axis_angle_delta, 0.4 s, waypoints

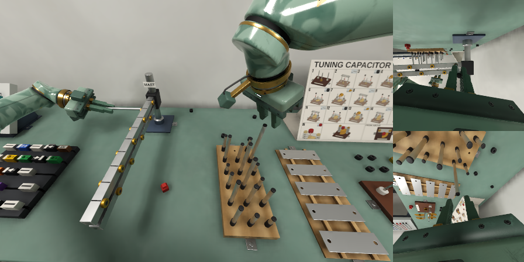R 540 -67 206, 32 -33 -89, 71 70 0, 28. L 558 479 114, 32 -89 -32, 93 25 25, 9. Base. Head 17 43. Camera 214 25 429, 70 22 -68, 29 -96 0

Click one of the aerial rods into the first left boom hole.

right position: -0.1 0.3 -3.8; rotation: -0.60 0.77 0.23 0.1
left position: 0.0 0.1 0.1; rotation: -0.57 -0.42 -0.70 0.1; gripper: 0.0
base: 0.0 0.0 0.1
